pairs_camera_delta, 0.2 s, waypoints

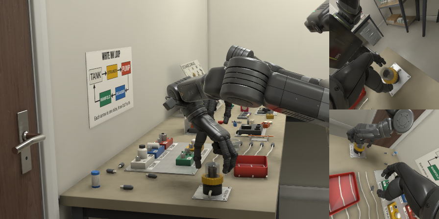R 170 37 1475, 2 99 17, -83 11 -55, 42, tips 15 18 124, 24 75 125, 6 75 125, -10 40 66, -21 39 60. L 129 152 1255, -1 99 11, -84 -7 53, 68, tips 15 -6 125, 24 -88 126, 6 -89 125, -10 -40 66, -22 -39 60. Base. Camera 445, -2 -99 -17

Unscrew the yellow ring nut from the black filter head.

R: position x=+0 y=-1 z=+0 grip=-1 thumb thumb_x=+0 thumb_y=+0 thumb_z=+0 index index_x=+0 index_y=+0 index_z=+1 middle middle_x=+0 middle_y=+0 middle_z=+0 ring ring_x=+0 ring_y=+0 ring_z=+0 little little_x=+0 little_y=+0 little_z=+0 | L: position x=+1 y=+23 z=+4 rotation rx=+0.1 ry=+0.0 rz=+0.1 grip=+1 thumb thumb_x=+0 thumb_y=+0 thumb_z=+0 middle middle_x=+0 middle_y=+0 middle_z=+0 ring ring_x=+0 ring_y=+0 ring_z=+1 little little_x=+0 little_y=+0 little_z=+0 | base forward=+0 left=+0 turn_left=+0.0
